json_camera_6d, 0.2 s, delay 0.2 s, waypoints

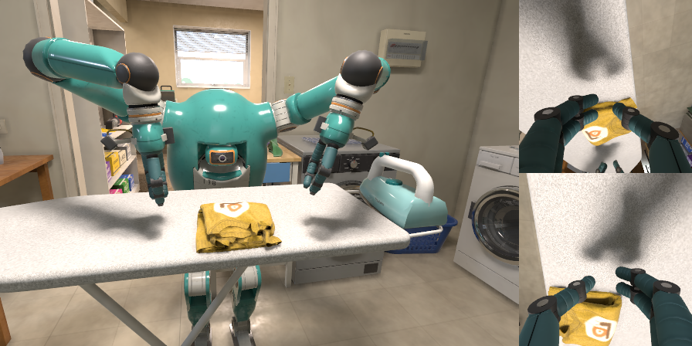R -206 43 595, 6 95 29, -36 -25 90, 26, tips 0 -22 145, 12 21 146, -12 21 146. L 111 24 593, -34 92 21, -9 19 -98, 18, tips 0 18 145, 12 -17 146, -12 -17 146. Camera 1165, 2 -96 -28
{"right": {"position": [-0.206, 0.043, 0.595], "rotation": [-0.931, 0.160, -0.328, -0.360, -0.253, 0.898], "gripper": 0.026, "thumb": [0.000, -0.022, 0.145], "index": [0.012, 0.021, 0.146], "middle": [-0.012, 0.021, 0.146]}, "left": {"position": [0.111, 0.024, 0.593], "rotation": [0.938, 0.347, -0.017, -0.090, 0.193, -0.977], "gripper": 0.018, "thumb": [0.000, 0.018, 0.145], "index": [0.012, -0.017, 0.146], "middle": [-0.012, -0.017, 0.146]}}

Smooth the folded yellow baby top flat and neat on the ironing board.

{"right": {"position": [-0.206, 0.043, 0.595], "rotation": [-0.934, 0.156, -0.322, -0.353, -0.255, 0.900], "gripper": 0.027, "thumb": [0.000, -0.022, 0.146], "index": [0.012, 0.021, 0.147], "middle": [-0.012, 0.021, 0.147]}, "left": {"position": [0.112, 0.024, 0.593], "rotation": [0.937, 0.348, -0.017, -0.090, 0.193, -0.977], "gripper": 0.018, "thumb": [0.000, 0.018, 0.145], "index": [0.012, -0.018, 0.147], "middle": [-0.012, -0.017, 0.146]}}
